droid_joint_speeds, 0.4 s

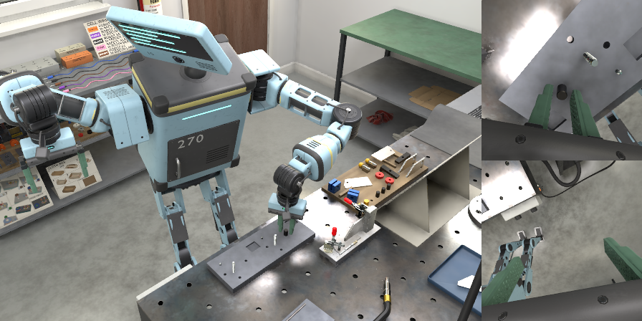R joints 26 122 13 98 126 -103 14, 337 -482 425, 0 0 -100, 0 -100 0, 110. L joints 99 33 -97 107 79 -81 27, 435 122 47, 0 0 -100, -76 -65 0, 24. Torso joints 469. Base. Camera 1329 -505 1125, -71 37 -59, 48 88 -2

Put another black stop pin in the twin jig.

[0.00, 0.00, 0.00, 0.00, 0.00, 0.00, 0.00, 0.00, 0.15, 0.43, 0.13, 0.22, 0.18, -0.15, -0.24, 0.75, 0.000, 0.000, 0.000, 0.000]
